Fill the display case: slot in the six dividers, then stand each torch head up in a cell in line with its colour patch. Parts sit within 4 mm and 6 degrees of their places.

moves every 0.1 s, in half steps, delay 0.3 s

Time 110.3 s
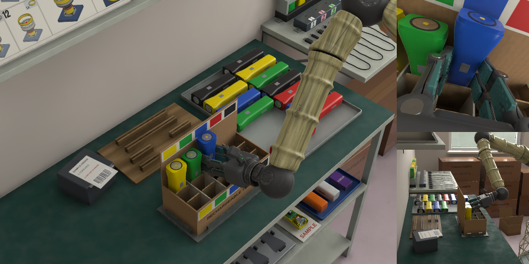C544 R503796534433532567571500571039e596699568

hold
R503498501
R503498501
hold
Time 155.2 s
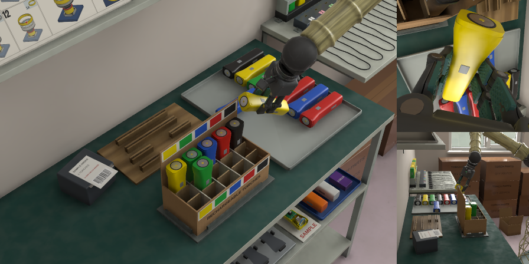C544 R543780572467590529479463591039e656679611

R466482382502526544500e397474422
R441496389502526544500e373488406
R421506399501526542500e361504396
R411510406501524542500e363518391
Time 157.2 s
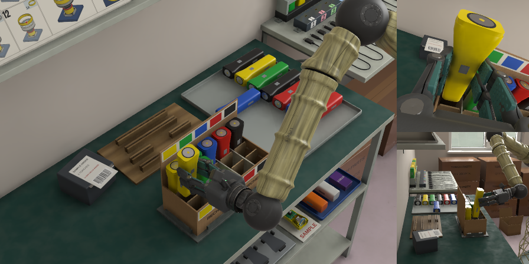C544 R491776503432520571571493570039e587692539

R500508509
R502516508
R503522501
R504518495
R504514494
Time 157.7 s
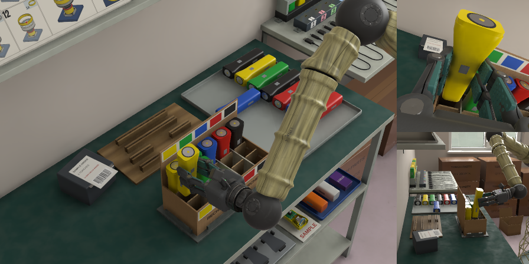C544 R491776504433520571571493570039e587692540

R498518501495500496500
R493528508488500490500e499520525
R489538514486500489500
R492546515485498492500
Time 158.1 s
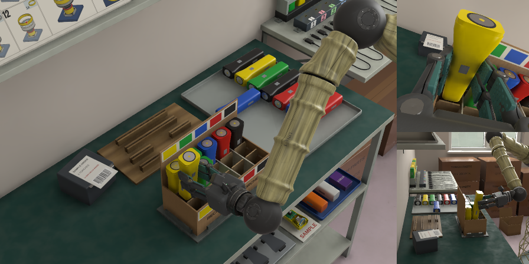C544 R491781504433520571571493570039e586694539

R499546512486498498500
R506542508489500505500
R507528505
hold
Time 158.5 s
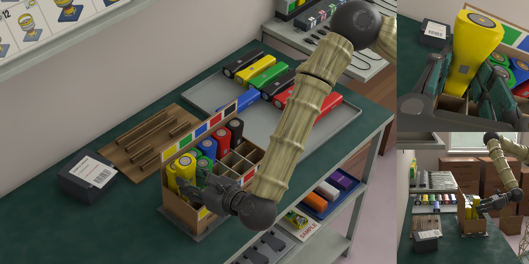C544 R489789506434531568571495570039e586699544

hold
hold
hold
hold
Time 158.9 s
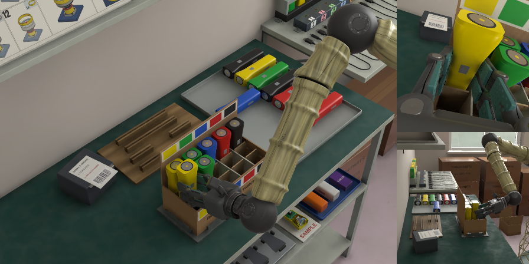C544 R490795508433533567571500571039e585703546

R501498497500500500510
R501498497498500501505
R500500500
hold
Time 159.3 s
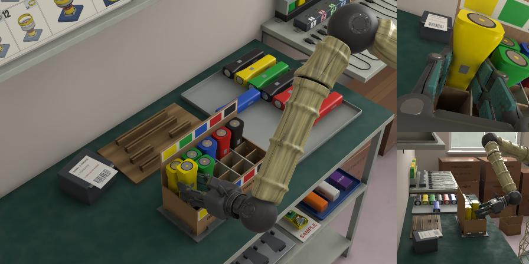C544 R490795508433533567571500571039e585702546

hold
hold
R502498499502500499510
R502498499502500499505e500504504
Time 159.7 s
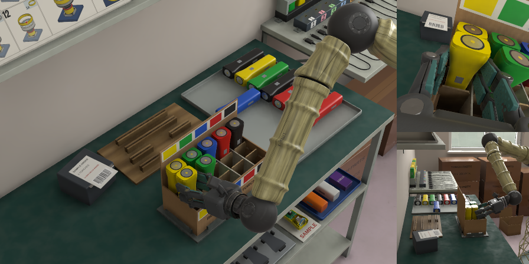C544 R490795507433533567571501571049e585703546

hold
hold
hold
hold
hold
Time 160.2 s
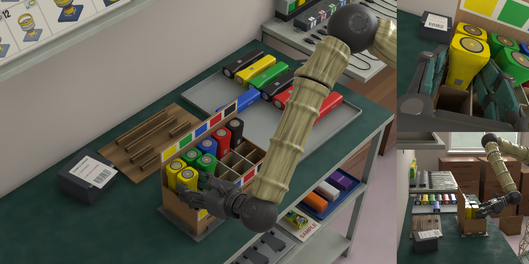C544 R490794507433533567571500571054e585703547

hold
R500500500
hold
hold
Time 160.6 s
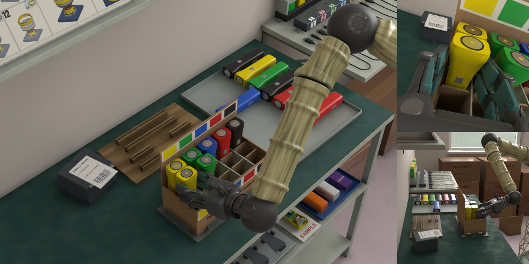C544 R490794507433533567571500571054e585703547

hold
hold
R500484496
R502468490
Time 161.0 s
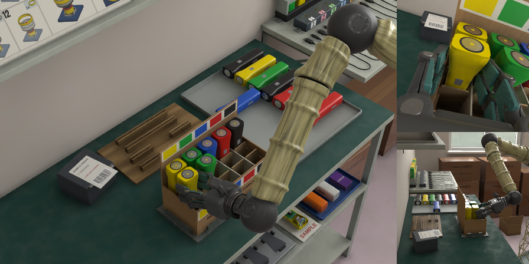C544 R490794507433533567571500571054e585703547

R506454486
R511446486
R512440485e516464505
R518438486e519464511
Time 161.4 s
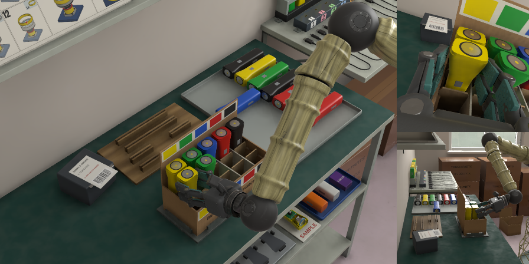C544 R490791507433533567571500571054e586701546

R534448496499496494500
R550460510500490487500
R568478541501482475500
R582494572500476464500e582454611
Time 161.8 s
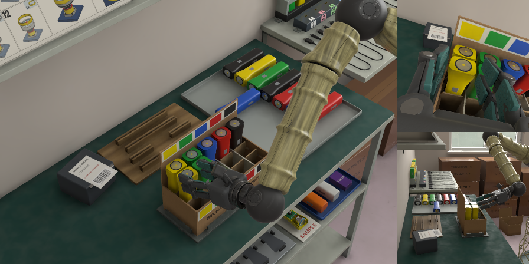C544 R493779504433533567571500571054e589693547

R590500591499472458500e599462631
R590504596498470456500e610470630
R589504594498470456500e619472621
R589506594499470455500e623480612
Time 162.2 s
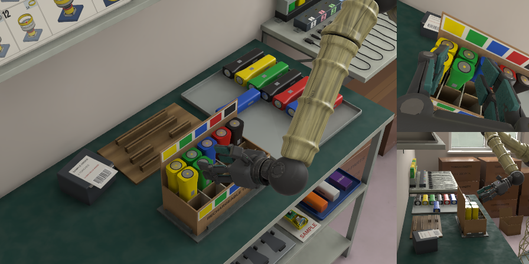C544 R507774511432545558560488579054e601682562

R588508596499470455500e623490603
R585510600499470454490e623498594
R570514601499470454500e609508581
R550522602499470454500e591518568
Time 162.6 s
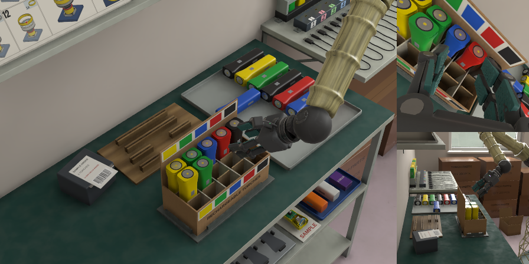C544 R526775532439566544535473590054e625676589

R527532605499470454500e561528549
R508540608499470454500e532534535
R489548609499470455500e500538522
R474554610499470455500e474542511
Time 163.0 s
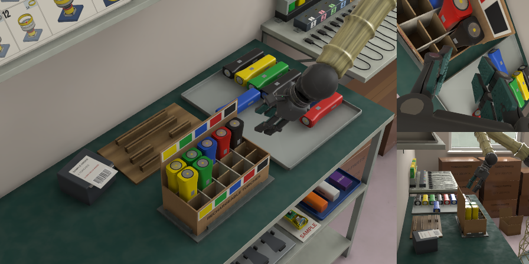C544 R541778554455584531503467594044e648678607

R464556609500470457500e454544501
R461556608500470457500e440546493
R462556610502468456500e429550485
R462556610501468459500e422556479
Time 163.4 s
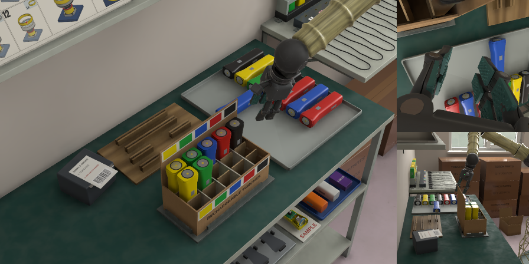C544 R539788577480595523471472592044e650687613

R464554604502470461500e418558472
R466550596503474462500e417560466
R476536571503480471500
R484522544502486483500
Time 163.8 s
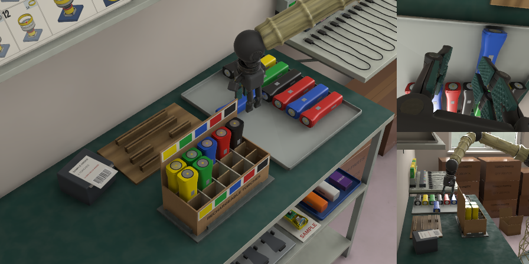C544 R531800601507598520444487582044e636698610

R493508522
hold
hold
hold
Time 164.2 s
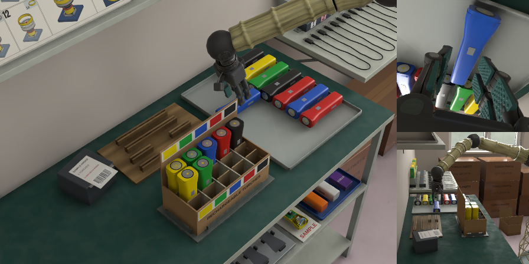C544 R525808617525594523431501573044e622708604

hold
hold
R497514499
R496528502501502497500
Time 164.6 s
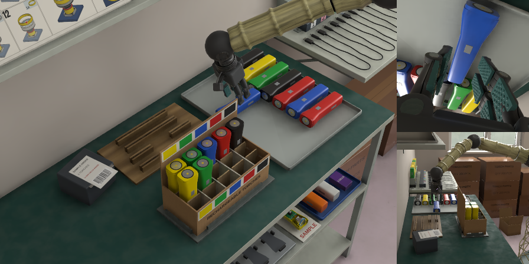C544 R525809618525594524431500572044e622709604

R498542501
R498544501500502500500
R502540499e496526505
R502532499
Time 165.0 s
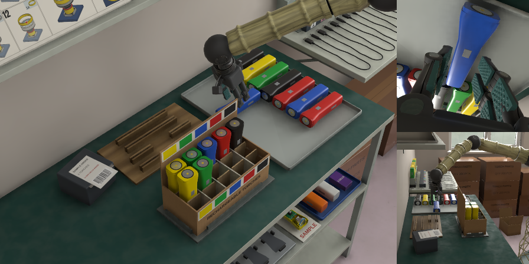C544 R524813618526593524431501572044e620710603

R500518500
hold
hold
R501498497500500500488
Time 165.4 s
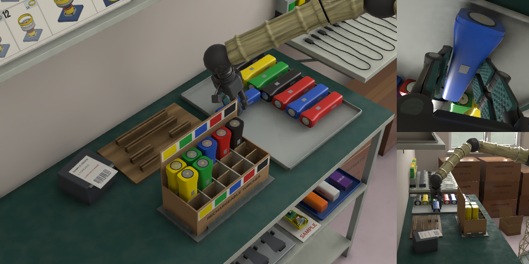C544 R524821618526594524432501573044e618715603

hold
hold
hold
hold
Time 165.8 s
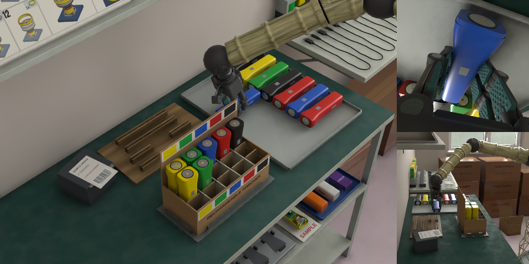C544 R524821618526594524432501573039e618716603

R500500500500500500504
hold
hold
hold
hold
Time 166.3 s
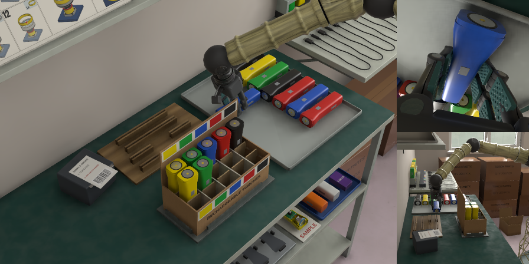C544 R524821618526594524432501573039e618716603

R499482498
R501462497
R504434491500502504500
R511414478500504509500e540448516
R525410449501512520500e567436529
R541422423499520530500
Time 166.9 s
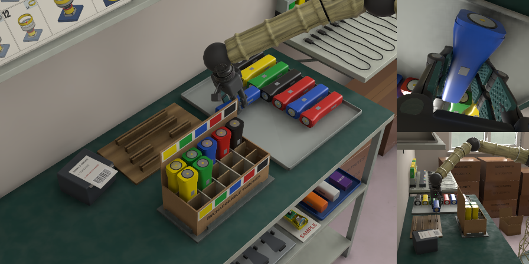C544 R524818618526594524432501573039e619713603

R551430406498522535500
R553432401499524537500e598442533
R552432399500524538500e593450528
R553432401497524538500e587454520
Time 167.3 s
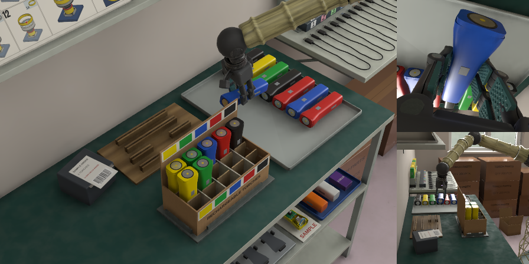C544 R530801609514596523439490578039e632700608

R552432399497524538500e582458514
R550434400498526539500e570464509
R539440401499528541500e553466502
R526448406500528543500e529466492
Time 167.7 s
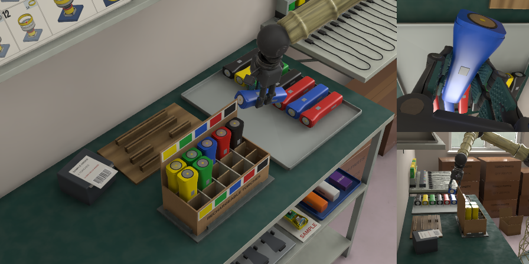C544 R541786588489597522458476587039e652688614

R505464414500528543500e501472484
R485476422501528545500e473478478
R467490432499528546500
R455498438499528546500
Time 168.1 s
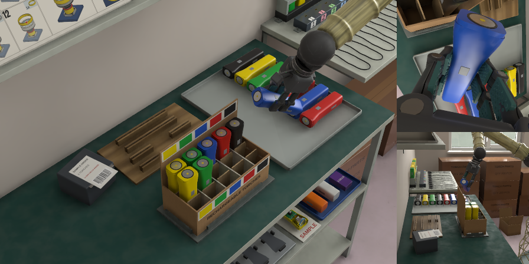C544 R550773567464590526485467593039e664680615

R444504443499528546500
R439510446501528545500e398516456
R438512449501528546500
R436512450500528547500
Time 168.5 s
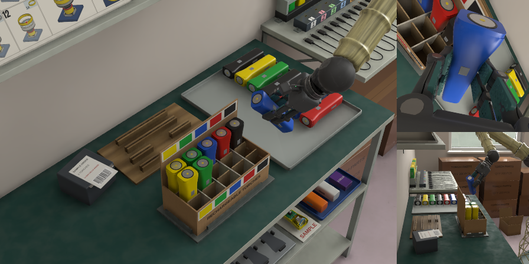C544 R544770552443574536516468593039e654676608

R437510447500528547500
R437510447501528546500
R438512449501528546500e387550421
R442512453500526543500e400550419
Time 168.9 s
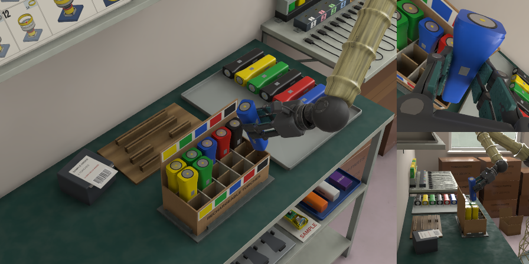C544 R531772541430552549545479587039e631680596

R457510464501520533500e423526420
R473504473501514524500e449500427
R488498486e477488456
Re494494485
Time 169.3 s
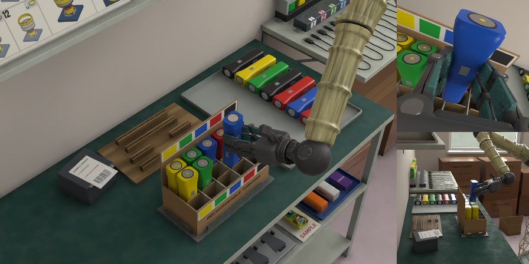C544 R517775530428528563565498576039e608690579

hold
hold
R496506505
R491514509501500502500
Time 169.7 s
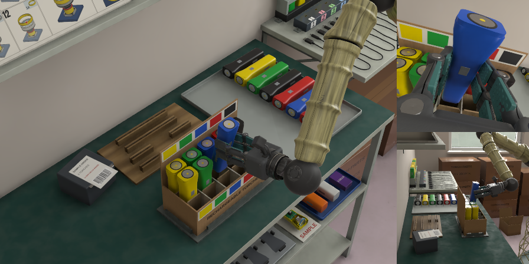C544 R514775526429520568570505572039e601689569

R494520510
R499524503
R504520495e491502487
R505514493499500498500e492492480
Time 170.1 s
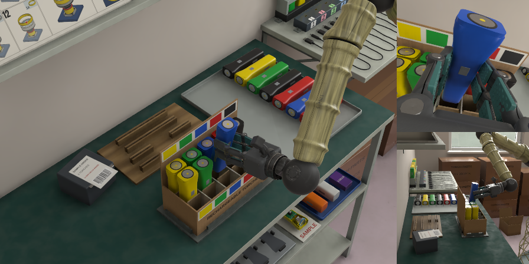C544 R513777527429520567570506572039e601690569

R500518500495500494500e497484481
R493530508490500489500e501496497
R487540509488500486500
R486550507490502485500
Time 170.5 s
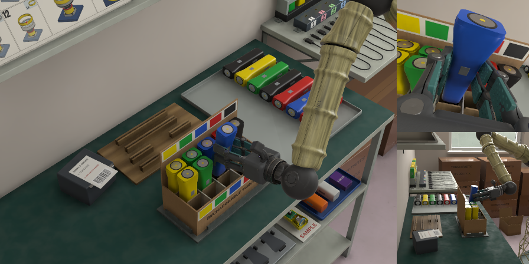C544 R513781527429520567569506572039e599691567

R489552501497500486500
R493546495504500491500
R497526495
R501510497
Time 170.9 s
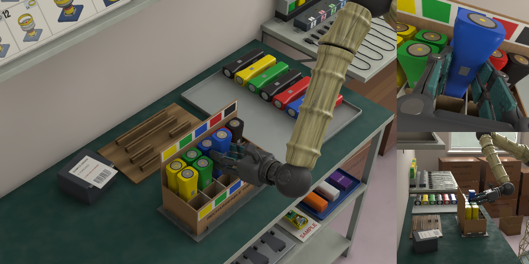C544 R511790529432532566571504571039e598693567

hold
hold
R500498500
R500500500500500500510
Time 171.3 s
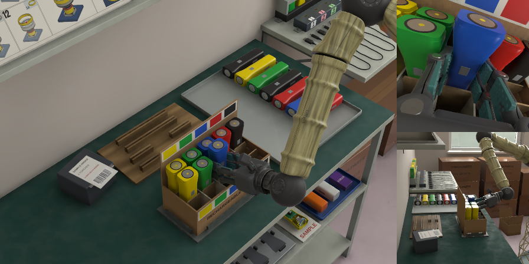C544 R509796528433533567571500571039e595696564

R500500500500500500505
hold
hold
hold
hold
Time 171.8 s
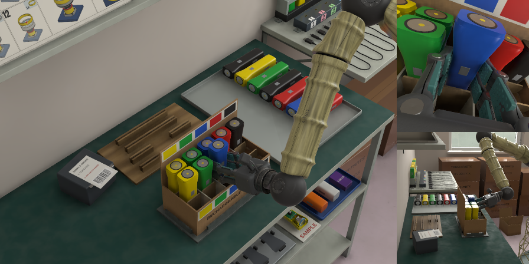C544 R510796528433533567571500571039e595696565

R500498500
hold
R500498500500500500509
hold
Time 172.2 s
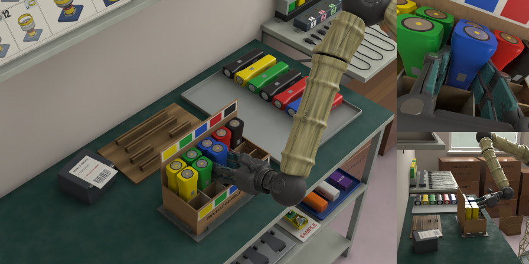C544 R510796528433533567571500571045e595696565

hold
hold
hold
hold
hold
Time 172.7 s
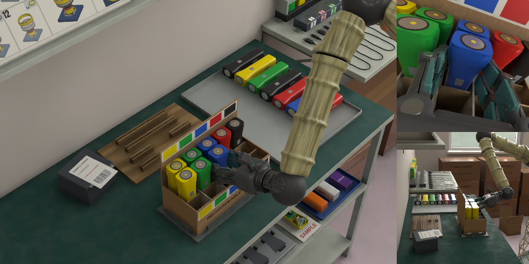C544 R509796528433533567571500571054e595696565

hold
hold
R505486497
R508468494e513482507
R513454491e518474509
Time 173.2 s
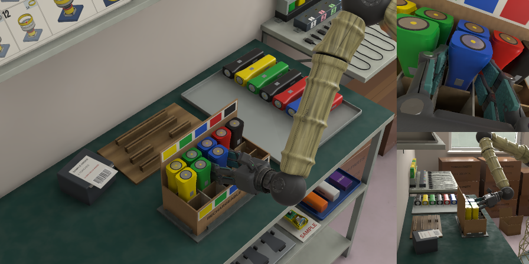C544 R509796528433533567571500571054e595696565

R514448488e519466506
R511442487e520464503
R515442486
R525444487501498497500
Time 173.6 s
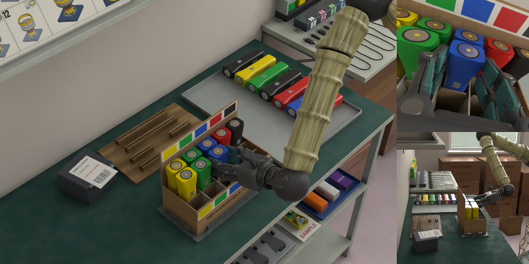C544 R511791527433533567571500571054e598693566

R540448495500494491500
R562462515499486480500
R581476539500478469500e592452579
R590486557500472460500e613458597
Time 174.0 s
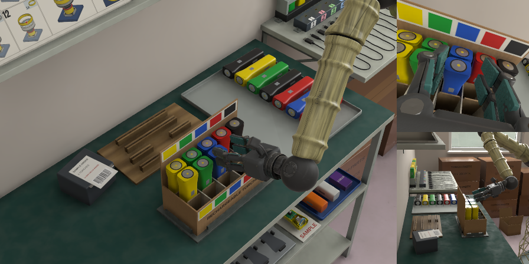C544 R515778525433534566570499571054e603684567

R592490561499470455500e626464600
R590494562499470454500
R587500563499470454500
R582508568497470454500
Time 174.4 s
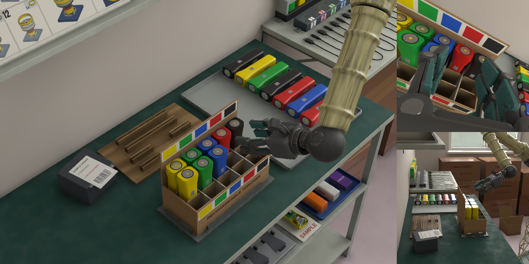C544 R531772532433548556557486581054e621674581

R578516572497470454490e624510575
R571526576499470455500e611520567
R564534580499470455500e594524555
R557544585499470454500e578530547
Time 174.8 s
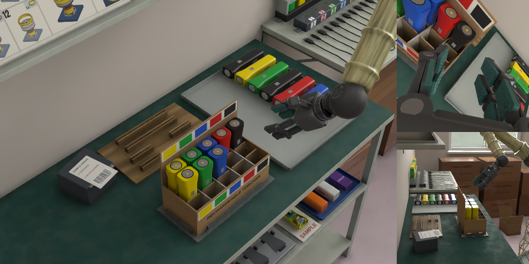C544 R549772546441569541530471591054e648669600

R552550588499470454500e563534540
R551552591499470455500e549536533
R549554592499470455500e535534529
R551554591501470454500e523532522
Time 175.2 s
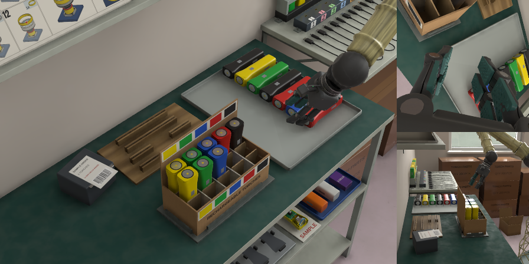C544 R563779563459586529498467594044e670675614

R551554591501470454500e511530517
R549554592501470454500e500528513
R549552592501472454500e489524510
R551552591501472454500e481520507
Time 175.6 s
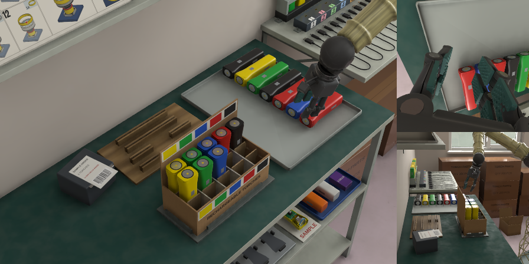C544 R574791583484596522466473590044e679683621

R547548586500472457500e475516504
R536538565501478468500e475512499
R522524543502486479500e479506498
R511508521503494489500
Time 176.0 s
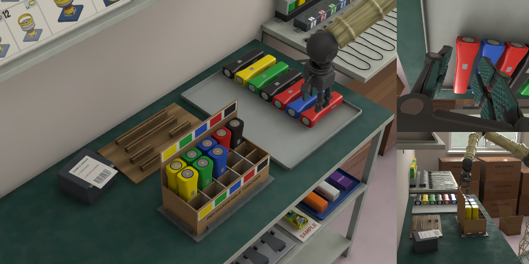C544 R585802602511597521441489580044e678689623

R505500504503498496500
hold
hold
R500516500
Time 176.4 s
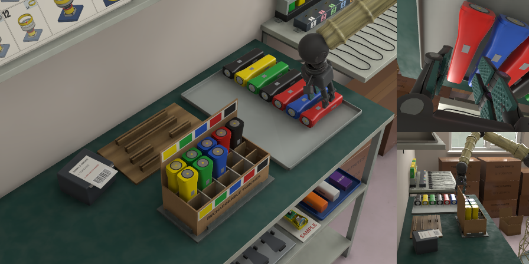C544 R590808613525594523431500572044e675690624

R501532497
R501544497
R501546497e482520505
R502542499e485522506
